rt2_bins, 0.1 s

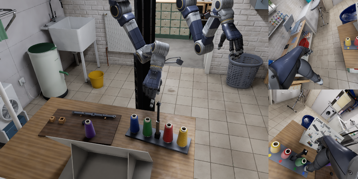R 587 -169 1146, 1 -1 -100, 80 -60 1, 64, tips 15 -7 124, 15 102 125, 6 43 74, -10 41 66, -21 39 60. L 515 235 1295, 0 0 -100, -100 0 0, 96, tips 15 12 123, 21 -106 124, 4 -106 125, -13 -107 122, -28 -104 102. Base. Camera 1337 -452 1756, -80 19 -57, 26 96 -4

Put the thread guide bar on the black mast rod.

0 117 115 120 128 128 130 134 128 129 126 128 125 126 128 128 128 128 128 128 128 128 128 128 128 128 128 128 128 0 128 128 128 128 128 128 128 128 128 128 128 128 128 128 128 128 128 128
